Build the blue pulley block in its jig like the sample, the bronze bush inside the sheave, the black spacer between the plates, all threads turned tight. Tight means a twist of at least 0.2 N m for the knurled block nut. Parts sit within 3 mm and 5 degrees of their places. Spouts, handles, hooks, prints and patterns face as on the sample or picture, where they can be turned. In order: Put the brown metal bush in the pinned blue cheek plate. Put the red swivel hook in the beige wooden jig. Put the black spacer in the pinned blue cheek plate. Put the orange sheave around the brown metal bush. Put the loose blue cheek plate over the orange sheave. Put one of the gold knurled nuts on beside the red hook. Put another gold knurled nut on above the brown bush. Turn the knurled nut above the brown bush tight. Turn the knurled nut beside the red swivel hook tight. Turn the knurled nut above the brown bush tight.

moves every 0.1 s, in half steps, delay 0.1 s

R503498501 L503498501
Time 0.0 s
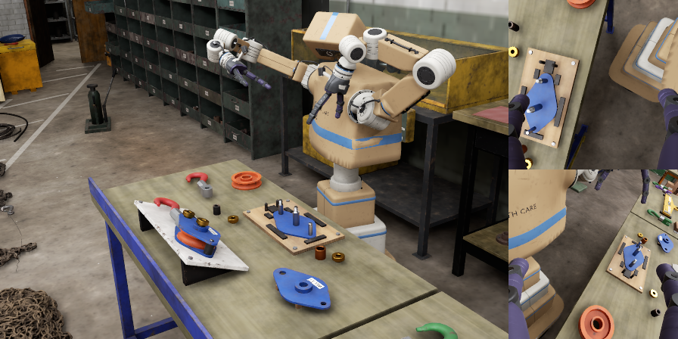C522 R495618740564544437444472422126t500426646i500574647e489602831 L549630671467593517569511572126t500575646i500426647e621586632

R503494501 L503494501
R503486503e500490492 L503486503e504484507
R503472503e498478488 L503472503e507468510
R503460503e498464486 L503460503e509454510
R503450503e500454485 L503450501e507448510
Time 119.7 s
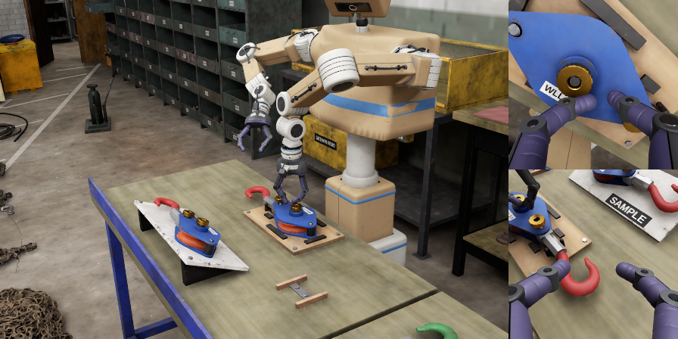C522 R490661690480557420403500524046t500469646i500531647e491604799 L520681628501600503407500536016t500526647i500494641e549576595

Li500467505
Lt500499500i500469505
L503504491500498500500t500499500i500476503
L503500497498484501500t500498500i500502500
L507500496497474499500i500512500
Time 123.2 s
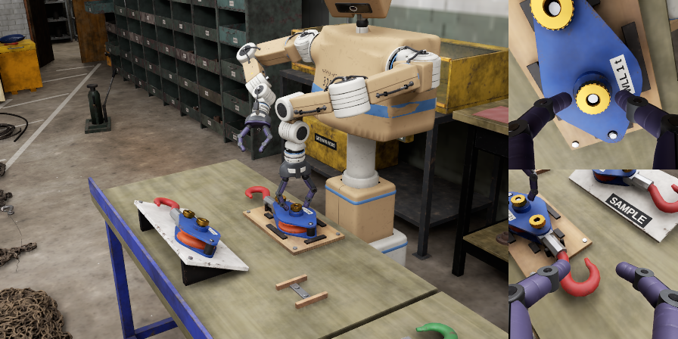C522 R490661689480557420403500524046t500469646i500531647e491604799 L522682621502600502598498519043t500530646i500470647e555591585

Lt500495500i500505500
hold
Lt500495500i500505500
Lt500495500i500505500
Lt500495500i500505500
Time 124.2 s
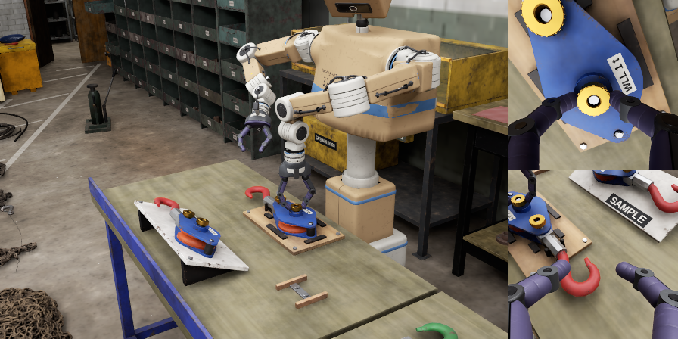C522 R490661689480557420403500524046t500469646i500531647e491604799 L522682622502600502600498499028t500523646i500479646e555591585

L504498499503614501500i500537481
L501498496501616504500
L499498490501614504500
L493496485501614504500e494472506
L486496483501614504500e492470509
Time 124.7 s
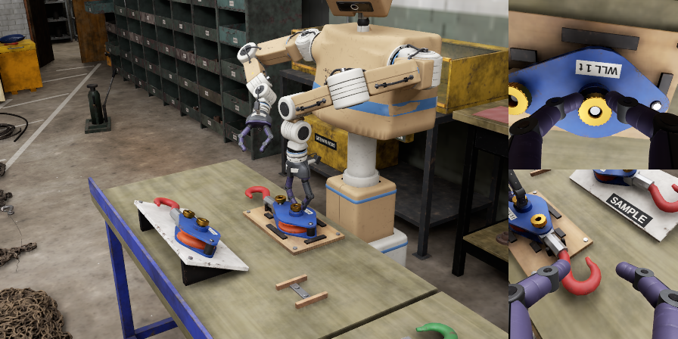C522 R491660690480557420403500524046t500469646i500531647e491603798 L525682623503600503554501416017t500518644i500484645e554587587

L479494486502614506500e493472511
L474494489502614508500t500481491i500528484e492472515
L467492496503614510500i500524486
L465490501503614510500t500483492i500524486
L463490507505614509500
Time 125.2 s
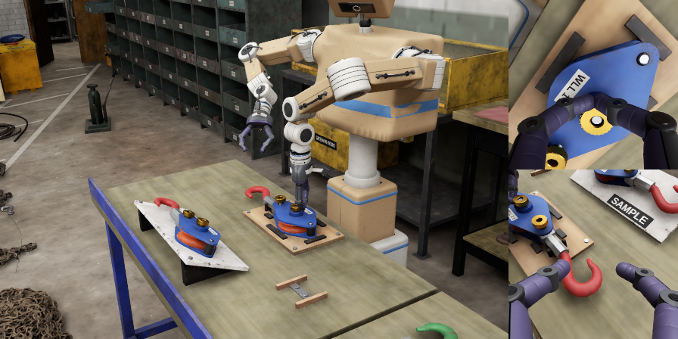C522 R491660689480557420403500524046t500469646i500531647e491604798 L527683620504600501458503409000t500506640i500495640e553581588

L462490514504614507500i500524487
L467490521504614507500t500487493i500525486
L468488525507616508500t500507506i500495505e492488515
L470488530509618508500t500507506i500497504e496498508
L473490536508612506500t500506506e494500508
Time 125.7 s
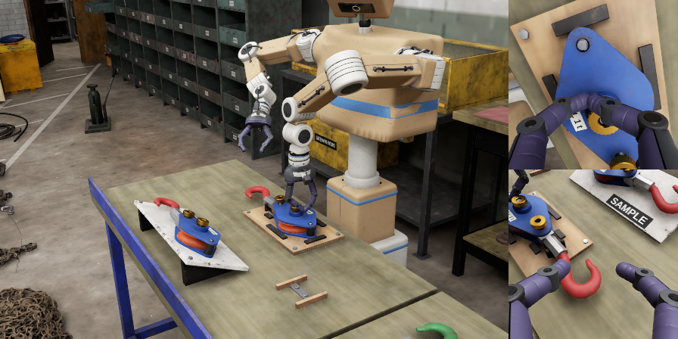C522 R490660688480557421403500524046t500469646i500531647e492603799 L526683617504600500401504485000t500500641i500488645e552576591

L478490538506576506500t500507506i500505500
L485490540506532505500i500507499
Li500509499
Li500511498
L501496504500500500500
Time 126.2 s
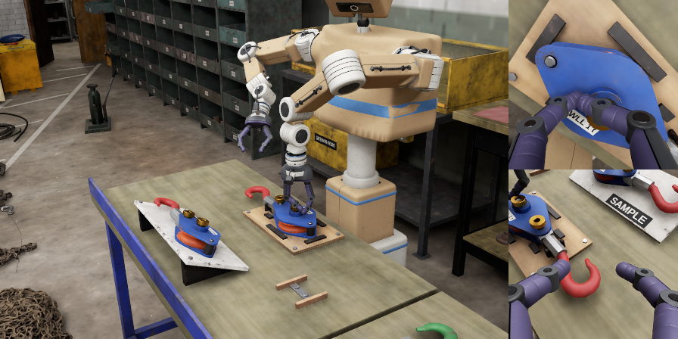C522 R490661689480557421403500524046t500469646i500531647e492603800 L523683617503600500404503528000t500492640i500483649e551576591

Lt500511506i500511496
Lt500505503i500521491
Li500521491
L497502505t500498499i500529486
Lt500496497i500533482
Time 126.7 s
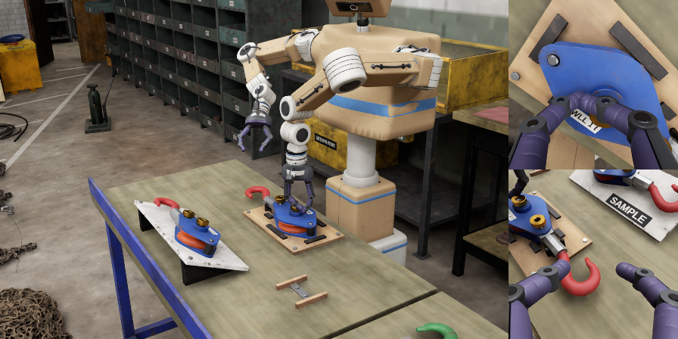C522 R490661689480557420403500524046t500469646i500531647e492603799 L524682617503600499404503529000t500494640i500486649e552575590

Lt500494496i500534480
L497494505501486502500t500501499i500526485
L497484505499470503500t500519504i500504495
L497468505499446503500t500533505i500483499
L494452508499424503500t500538506i500477500
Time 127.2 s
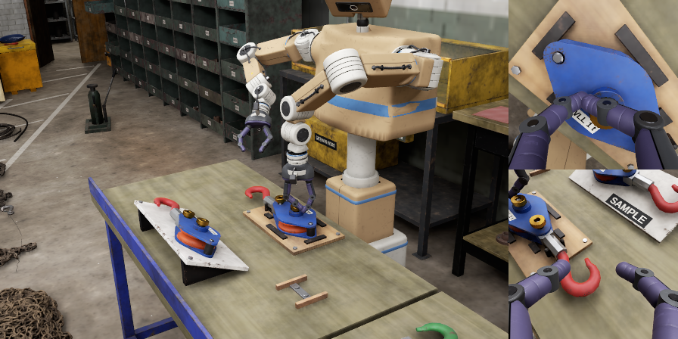C522 R490661689480557420403500524046t500469646i500531647e491603799 L524682616503600499401503517000t500499638i500489647e552576590

L491456519499402503500t500538506
L489474526496388501500t500514501i500489500
L483486534496378501500t500502501i500497500e482516522
L482494537497378503500t500496500e479518527
L481498539497376503500
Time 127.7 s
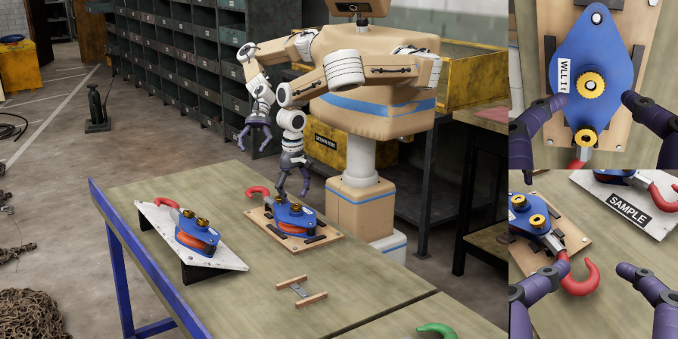C522 R490661689480557420403500524046t500469646i500531647e492603799 L520674623502600499427500431052t500535646i500467647e552575590

L481500539499376504500t500498500i500501500
L481500539499376504500e481522527
L482498537499378504500e482510529
L483498539501376504500t500499500i500501499e482504537
L481500539501374504500e483508533
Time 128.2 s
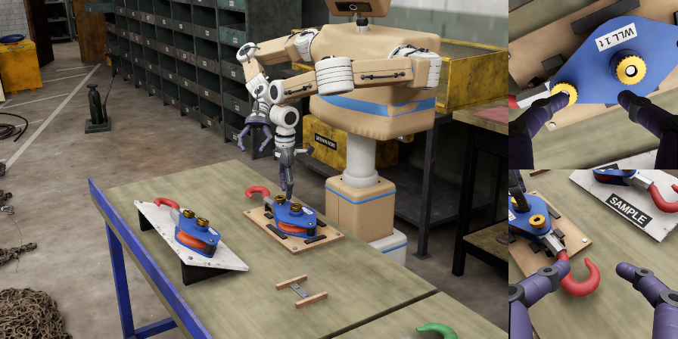C522 R490661689480557420403500524046t500469646i500531647e491603799 L515674633500600498527498404049t500533646i500467647e547580598

L482504537503376501500e483514533
L483512534503382501500e485520534
L489512524503414501500e489512524
L497506511501460502500e496508514
L503496501501490502500
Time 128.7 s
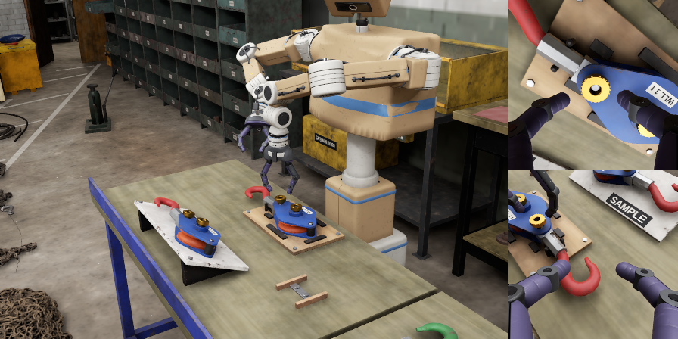C522 R490661689480557420403500524046t500469646i500531647e491604799 L510677641500600500593500463047t500532646i500468646e544584606

hold
Lt500499500i500501500
L504504499500492500500t500498500i500504499
L504510499500478500500t500500501i500501500
L505518496500460500500t500497500i500504500
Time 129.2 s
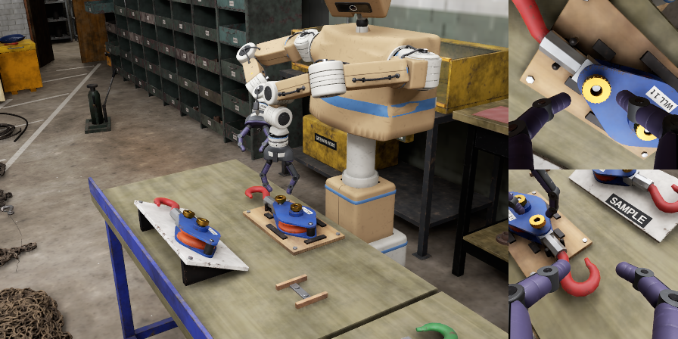C522 R490661689480557420403500524046t500469646i500531647e491604799 L510678641500600500595500468044t500531646i500470646e544584606

L505524494500448500500t500500501i500499500
L505526494500448500500i500499501
L505520496500458500500t500501500
L506510498500474500500
L504504499
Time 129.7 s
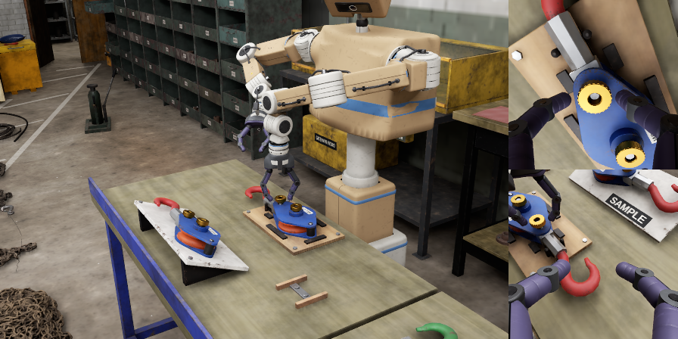C522 R490661689480557420403500524046t500469646i500531647e491604799 L511684640500600500600500507045t500531646i500470647e544591605

L502498499501498502500
hold
L504498499
L504498499t500498500i500503500
Lt500495500i500506500
L504496499t500495500
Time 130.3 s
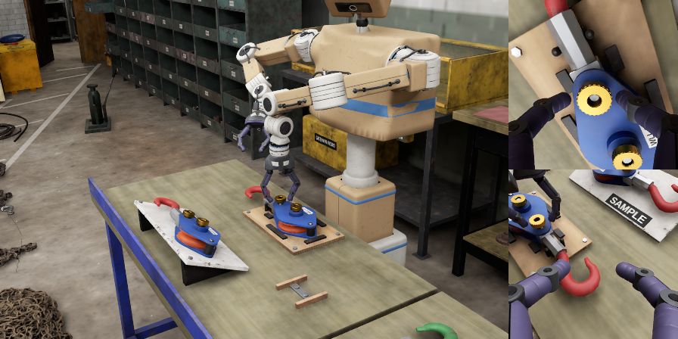C522 R490661689480557420403500524046t500469646i500531647e491604799 L511684640500600500600500510044t500531646i500470647e544592605

Lt500495500i500506500
Lt500495500i500506500
Lt500495500i500506500
L504498499t500499499i500502499
Lt500494498i500510497
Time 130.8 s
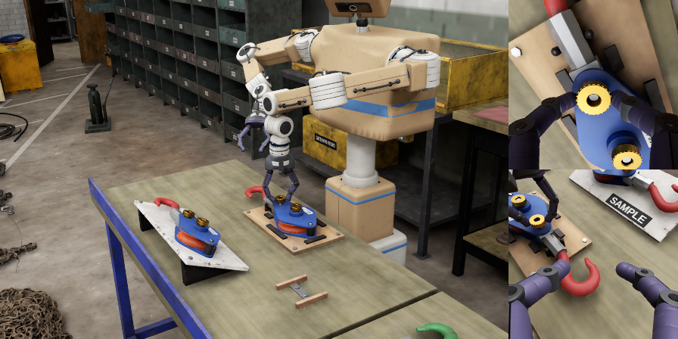C522 R490661689480557420403500524046t500469646i500531647e491604799 L511684640500600500600500510029t500524646i500478647e544592605

Lt500488496i500518493
Lt500485495i500522491
hold
L504496499500532500500t500485495i500522492
L504496499500574500500e493478511
L504496499500604500500
L504496499500612500500
L504498499500614500500
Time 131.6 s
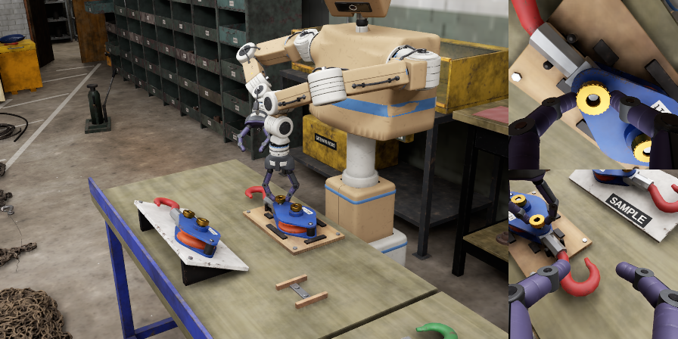C522 R490661689480557420403500524046t500469646i500531647e491603799 L511684640500600500595500468028t500523646i500478647e544588606

L504496499500612500500
L504496499501612502500e497470518
L504498499501614502500
L504496499500614500500
L506496498498614501500e497488511
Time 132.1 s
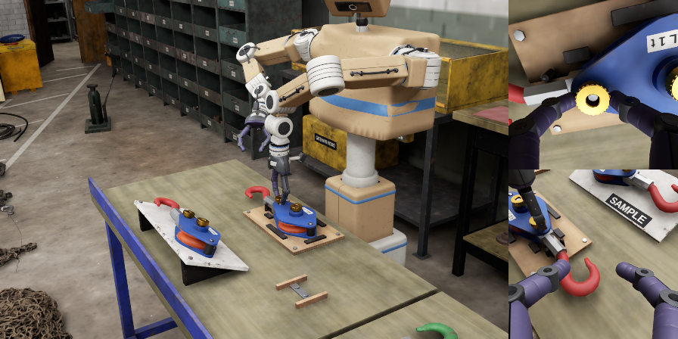C522 R490661689480557420403500524046t500469646i500531647e491603799 L511684640500600501524501403028t500522646i500478647e543582608

L505498496498612501500
L505498496500612500500e499500504
L505496496500614500500e500506500
L505496496500612500500e500510500
L505498496499612503500
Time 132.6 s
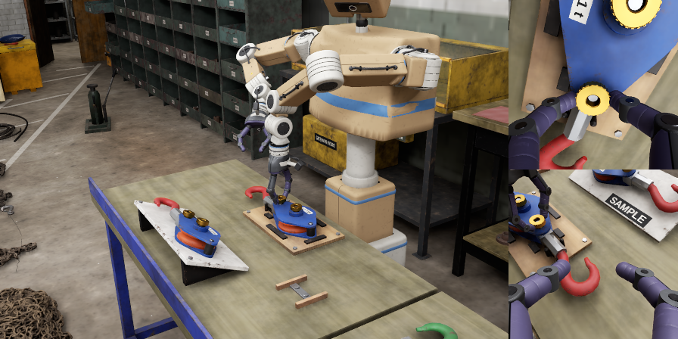C522 R490661689480557420403500524046t500469646i500531647e491604799 L511684641500600501431501428028t500522646i500478647e543580610

L503498497499612503500e499498503
L503496495498614501500e499504503
L503498495500612500500
L503498495500614500500e499498503
L503496495499614503500e500506500
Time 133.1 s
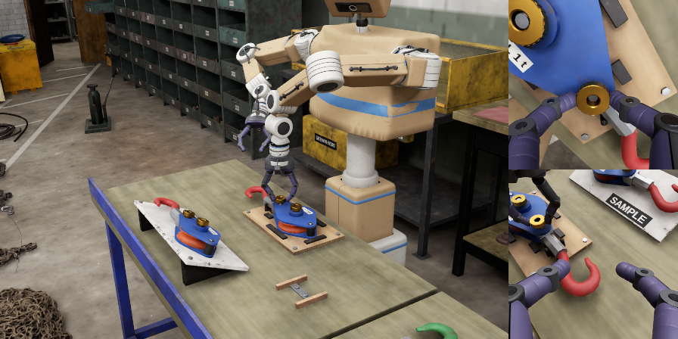C522 R490661689480557420403500524046t500469646i500531647e491604799 L511684641500600501402500518028t500522646i500478647e543580610

L503498495499610503500
L503498495501614502500e500500500
L501496496500614500500e499502498
L501496497500614500500e499504498
L501498497501612502500e499504504
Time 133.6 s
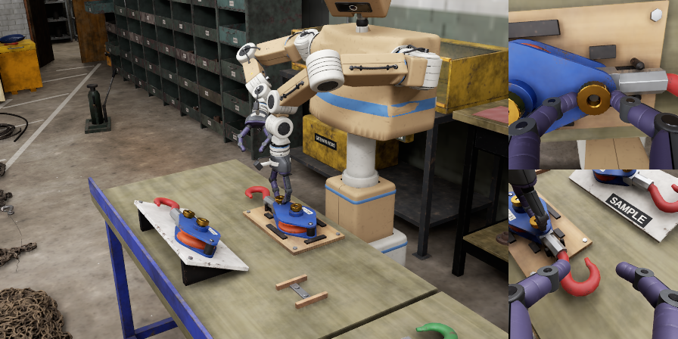C522 R490661689480557420403500524046t500469646i500531647e491604799 L511684640500600501462500593028t500523646i500479647e543580610

L501498497501612502500e499500498
L501496497501612502500e499502504
L502496499501612502500
L502496499501582502500
L502496499500540500500
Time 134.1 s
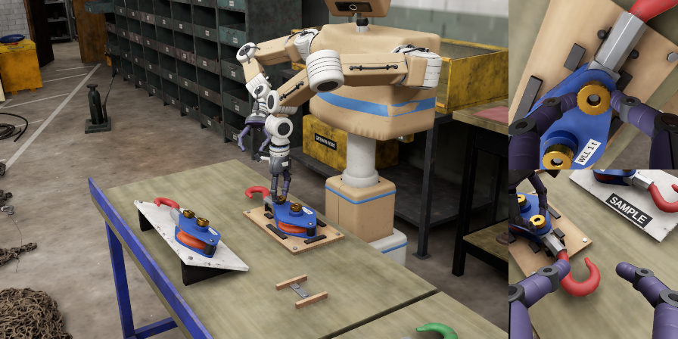C522 R490661689480557420403500524046t500469646i500531647e491604799 L511684640500600501557499582028t500523646i500479647e543579610

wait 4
Lt500491497i500514495
Lt500498499i500504499
Lt500502500i500499500
Lt500503500i500496500
Lt500506500i500492500
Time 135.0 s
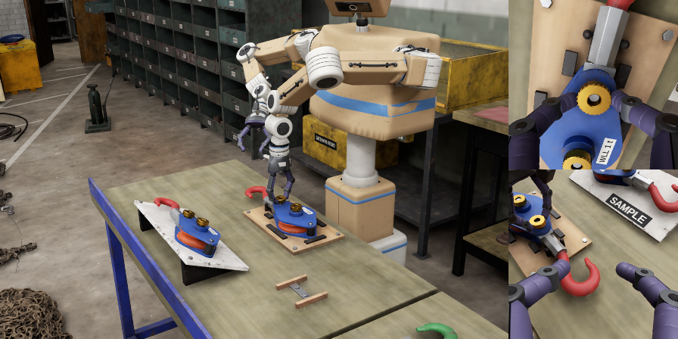C522 R490661689480557420403500524046t500469646i500531647e491603799 L511684640500600500570500571030t500525646i500478647e542578611

Lt500506500i500492500
Lt500503500i500495500
Li500499500
L504498499500486500500t500499500
L504498499500442500500
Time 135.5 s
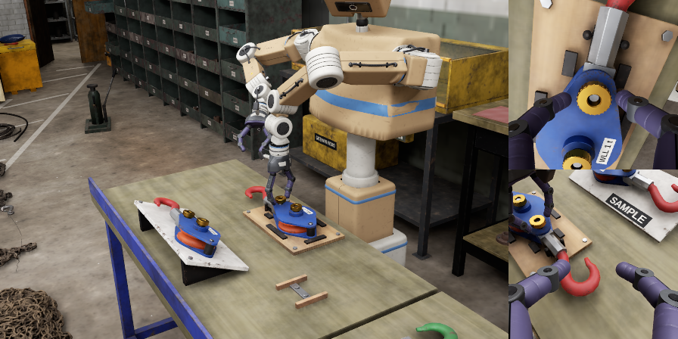C522 R490661689480557420403500524046t500469646i500531647e491603799 L511684640500600501570499571044t500531646i500470647e542578611

L502498499500402500500
L502498499500382500500
L504498499500378500500
L504498499500378500500
L504498499500380500500
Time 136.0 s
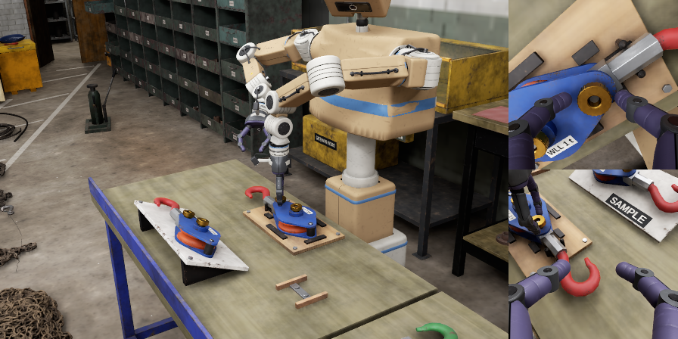C522 R490661689480557420403500524046t500469646i500531647e491603799 L511684640500600501509499600043t500530646i500470647e543583608

L504498501500380500500
L504498499500376500500
L502498499499376498500
L502498499499380498500e499510504
L504498499500380500500e497504503
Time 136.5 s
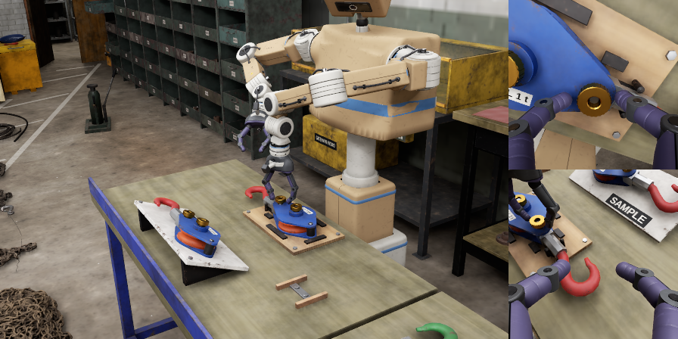C522 R490661689480557420403500524046t500469646i500531647e491603799 L511684640500600501411499546043t500530646i500470647e544591605

L504496501500378500500e497502503
L504498501500380500500e497500505
L502498499500380500500e499496504
L502498499500380500500e497502505
L504498499500378500500e497496505
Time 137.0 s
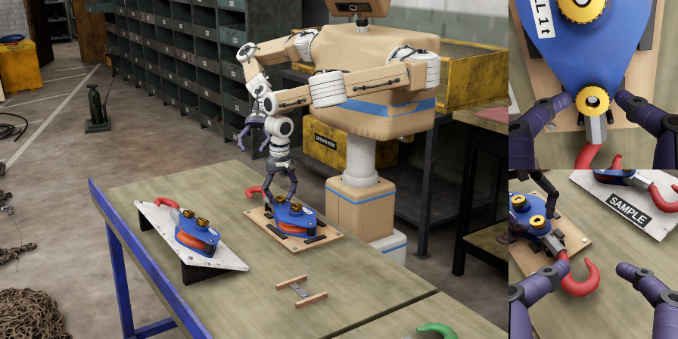C522 R490661689480557420403500524046t500469646i500531647e491603799 L511684640500600500416500445043t500530646i500470647e544591605

L504498499500376500500
L504496499500378500500e501498502
L504498499502376499500e497502503
L502496499502378499500e497502503
L504498499502378499500e497498503
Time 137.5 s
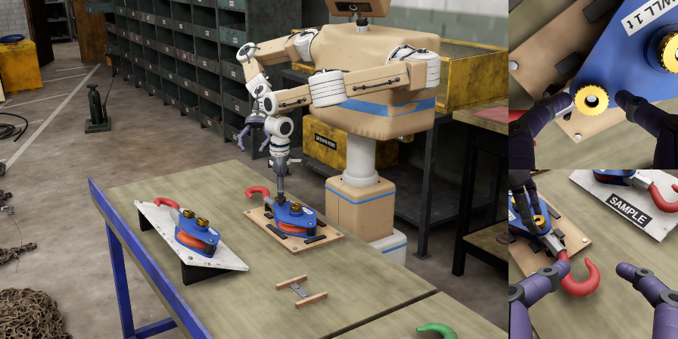C522 R490661689480557420403500524046t500469646i500531647e491603799 L511684640500600500508500400043t500530646i500470647e544590605

L504498499500376500500
L504496499500378500500e499500503
L504498499500378500500e499500503
L502496499500380500500e499502503
L503498501500390500500
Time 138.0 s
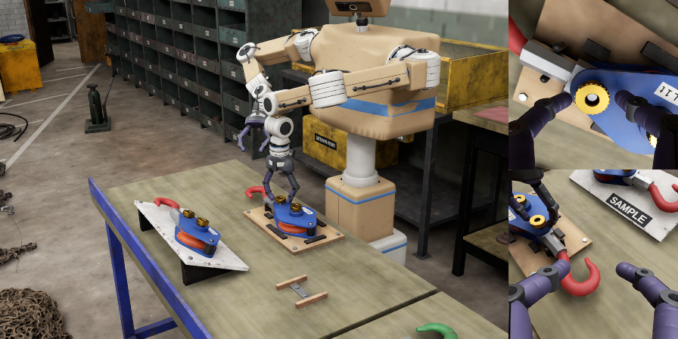C522 R490661689480557420403500524046t500469646i500531647e491603799 L511684640500600500591500459043t500530646i500470647e544591605

L504498499500432500500
hold
hold
hold
Lt500495500i500506500
L503496501
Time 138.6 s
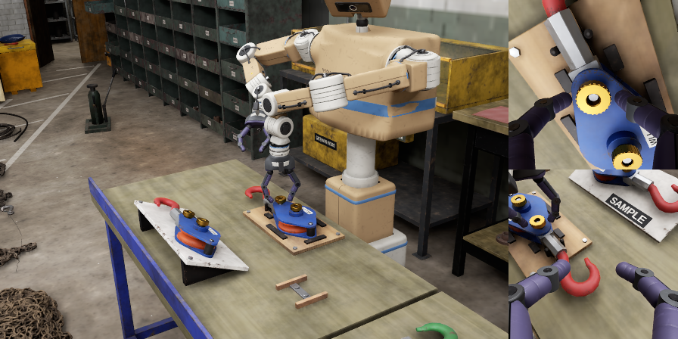C522 R490661689480557420403500524046t500469646i500531647e491604799 L511684640500600500600500509043t500530646i500470647e544593605

Lt500495500i500506500
Lt500495500i500506500
Lt500495500i500506500
Lt500498500i500504499
Lt500493498i500512496
Lt500487495i500519492
L504498499500512500500t500485494i500522491
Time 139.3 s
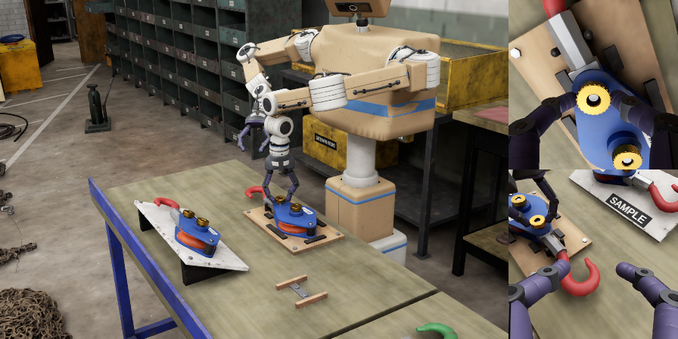C522 R490661689480557420403500524046t500469646i500531647e491604799 L511684640500600500600500509030t500524647i500478647e544593605

L504498499500552500500t500484494i500523491e499482504
L504496499500590500500
L504496499500612500500t500485495
L504498499500614500500
L504498499501614502500
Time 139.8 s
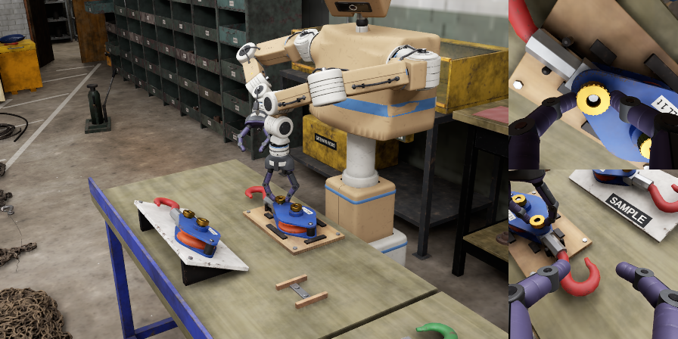C522 R490661689480557420403500524046t500469646i500531647e491603799 L511684640500600500591500458028t500523646i500478647e544589606

L504496499500614500500e494470514
L504496499500612500500
L504496499500614500500
L504496499500614500500
L504496499500612500500
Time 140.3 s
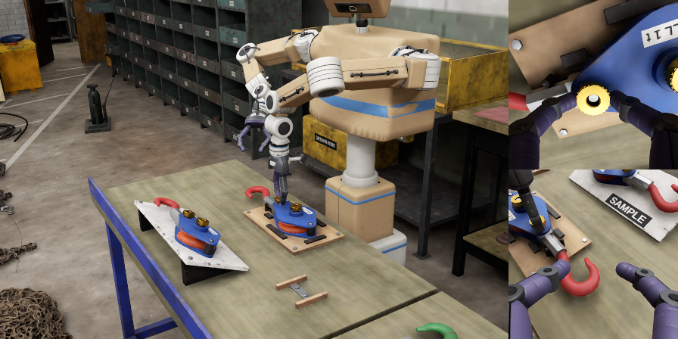C522 R490661689480557420403500524046t500469646i500531647e491604799 L511684640500600500513500401028t500523646i500478647e543583608

L504498499500614500500e497486509
L503496497501614502500e499498504
L503496497501614502500e500502500
L503498497501612502500e500502500
L503496497498614501500e499500503
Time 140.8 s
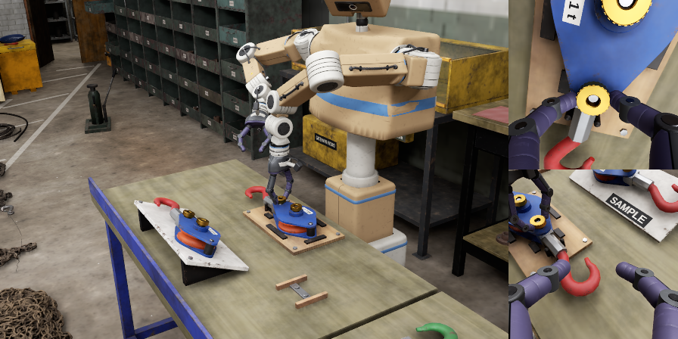C522 R490661689480557420403500524046t500469646i500531647e491603799 L511684641500600501425500434028t500523646i500478647e543580610

L503496497498612501500e499504503
L503498497498612501500e499504503
L503496497501614502500e500500500
L501496497501612502500e500500500
L501498497500612500500e499502503
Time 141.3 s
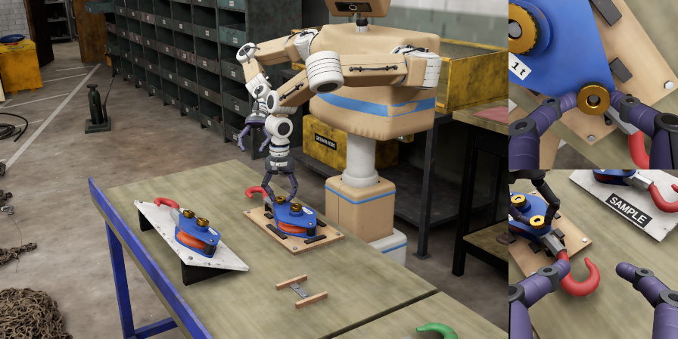C522 R490661689480557420403500524046t500469646i500531647e491603799 L511684641500600500404500528028t500523646i500478647e543580610

L501496497500612500500e499498503
L501496497501610502500e499498504
L502498499501614502500e499500498
L502496499499616503500e499502503
L502496499501612502500e500504500
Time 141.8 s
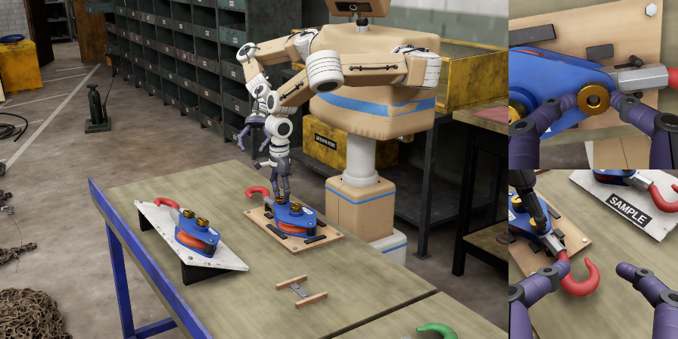C522 R490661689480557420403500524046t500469646i500531647e491603799 L511685640500600501471500596028t500523646i500478647e543580610

L502498499500614500500
L502496499500612500500
L502496499501600502500
L502496499501562502500
hold
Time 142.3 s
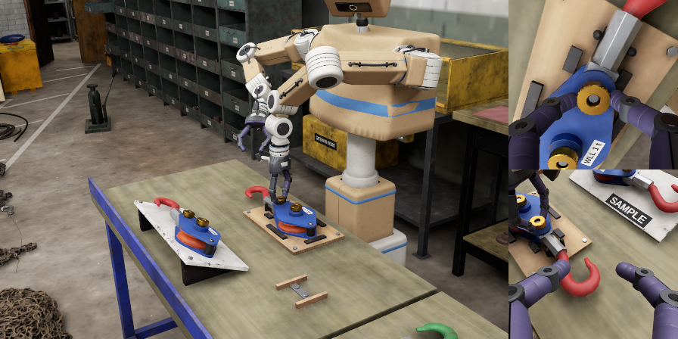C522 R490661689480557420403500524046t500469646i500531647e491603799 L511685640500600500562500579028t500523646i500478647e542577612

hold
Lt500486496i500520493
Lt500494498i500509497
L504496499500500500500t500501500i500499500
Lt500502500i500497500
Lt500504500i500496500
Lt500506500i500493500
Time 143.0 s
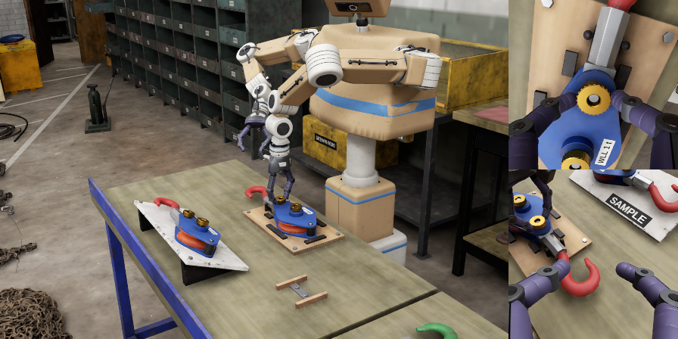C522 R490661689480557420403500524046t500469646i500531647e491603799 L511684640500600500569500572033t500525646i500476647e542576613

hold
Lt500502500i500497500
L502498499500498500500
L502498499500466500500
L503498501500420500500
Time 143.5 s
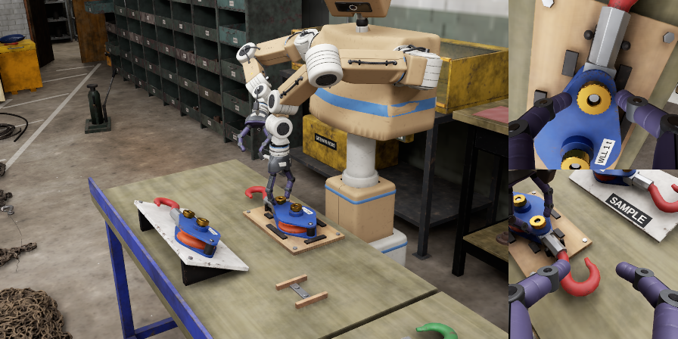C522 R490661689480557420403500524046t500469646i500531647e491604799 L511684640500600500568500574043t500530646i500470647e542576613

L504498499500388500500
L504498499500380500500
L504498499500380500500
L504498499500380500500
L504498499500378500500
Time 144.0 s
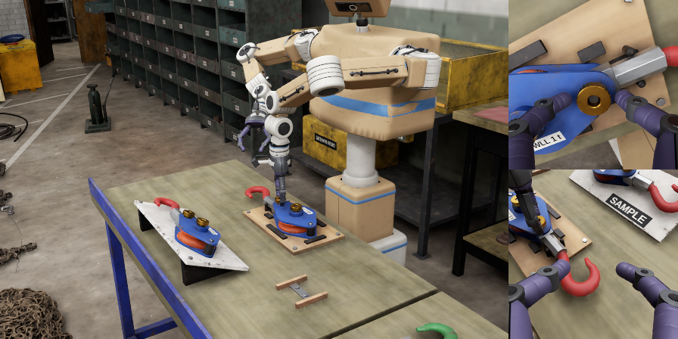C522 R490661689480557420403500524046t500469646i500531647e491604799 L511684640500600500478500597043t500530646i500470647e543582608

L504498499500378500500
L504498501500380500500
L504498501500380500500
L502498499500378500500e500520500
L502498499500382500500e501508502
